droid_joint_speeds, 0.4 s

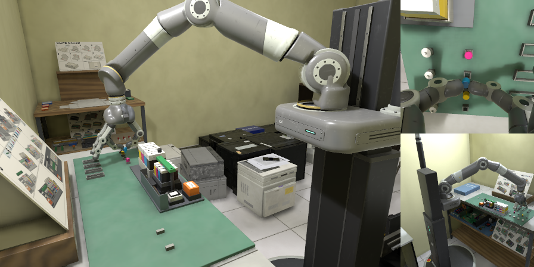R joints 32 56 -5 69 -15 66 -63, 612 -399 58, -3 -1 -100, 99 14 -3, 6, tips 0 -18 158, 30 109 168, 0 12 160, -30 111 168. Torso joints 777. Camera 650 628 394, -31 -91 -28, -94 33 -3

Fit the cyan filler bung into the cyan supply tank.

[-0.20, -0.60, -0.08, 0.69, 0.05, -0.10, 0.11, 1.00, 0.000, 0.000, 0.000, 0.000, -0.023, 0.014, 0.000, 0.000, 0.000, 0.000, -0.020, 0.011, -0.001]
